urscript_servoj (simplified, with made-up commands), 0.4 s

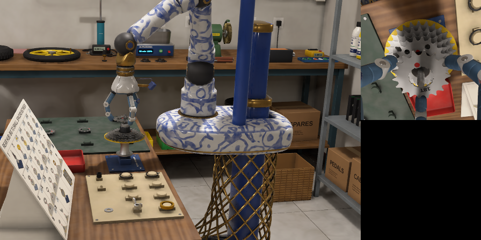R joints -79 22 -51 113 21 55 -28, 379 243 160, 0 0 -100, 69 72 0, 72, tips 0 -43 146, 38 22 146, -38 22 146. Torso joints 518. Base. Camera 602 2030 689, -22 -93 -28, -98 21 4
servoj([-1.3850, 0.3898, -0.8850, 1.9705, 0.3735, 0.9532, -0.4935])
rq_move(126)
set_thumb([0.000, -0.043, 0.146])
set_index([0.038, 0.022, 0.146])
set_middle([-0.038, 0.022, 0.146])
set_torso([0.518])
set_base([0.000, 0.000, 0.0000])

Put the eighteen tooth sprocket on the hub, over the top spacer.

servoj([-1.3851, 0.3946, -0.8796, 1.9855, 0.3790, 0.9250, -0.4966])
rq_move(153)
set_thumb([0.000, -0.041, 0.147])
set_index([0.036, 0.020, 0.147])
set_middle([-0.036, 0.020, 0.147])
